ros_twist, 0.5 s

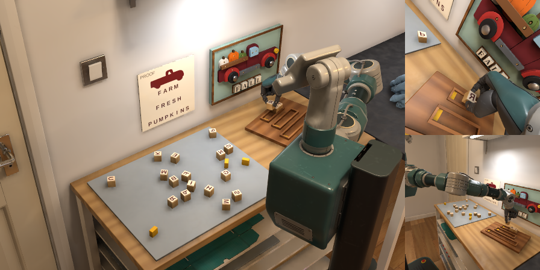R 505 -604 86, -8 -1 -100, 100 -2 -8, 10, tips 15 31 124, 15 67 125, 6 45 63, -10 43 56, -22 42 51. Base. Camera -325 937 1220, 48 -64 -60, -80 -61 0

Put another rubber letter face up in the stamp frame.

twist: {linear: {x: -0.003, y: -0.015, z: -0.041}, angular: {x: 0.00, y: 0.00, z: 0.03}}
gripper: {position: 0.000}
thumb: {thumb_x: 0.000, thumb_y: 0.000, thumb_z: 0.000}
index: {index_x: 0.000, index_y: 0.000, index_z: 0.000}
middle: {middle_x: 0.000, middle_y: 0.000, middle_z: 0.000}
ring: {ring_x: 0.000, ring_y: 0.000, ring_z: 0.000}
little: {little_x: 0.000, little_y: 0.000, little_z: 0.000}
cmd_vel: {linear: {x: 0.000, y: 0.000}, angular: {z: 0.000}}
